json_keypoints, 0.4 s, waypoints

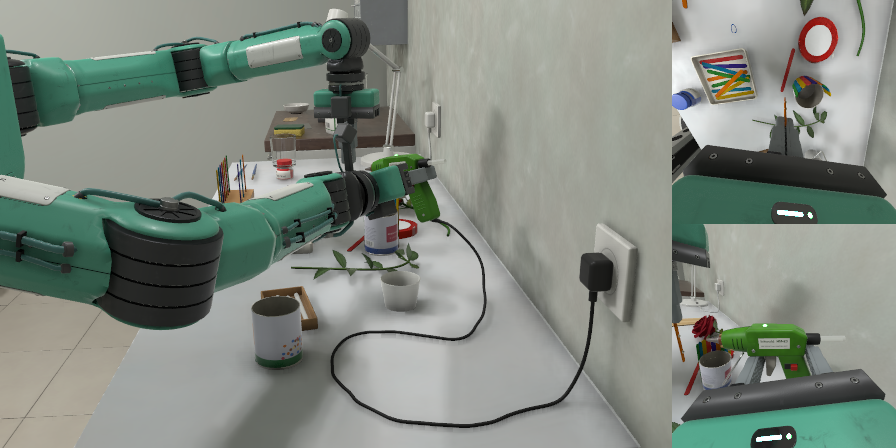R 734 242 180, 68 73 -3, 69 -62 37, 55. L 630 391 187, 0 -1 -100, 96 -29 0, 1. Base. Camera 637 -801 438, -3 95 -30, 100 2 -4
{"right": {"points": [652.9, 153.7, 183.8, 708.4, 265.2, 166.3, 760.4, 218.2, 193.9]}, "left": {"points": [629.4, 392.2, 307.4, 639.5, 388.2, 187.4, 619.6, 394.1, 187.3]}, "base": [0.0, 0.0, 0.000]}

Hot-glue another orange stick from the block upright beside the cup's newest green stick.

{"right": {"points": [653.4, 153.4, 184.8, 708.8, 265.0, 167.8, 760.8, 217.9, 195.3]}, "left": {"points": [642.2, 391.8, 245.2, 652.0, 388.4, 125.3, 632.4, 392.7, 125.2]}, "base": [0.1, -0.1, 0.000]}
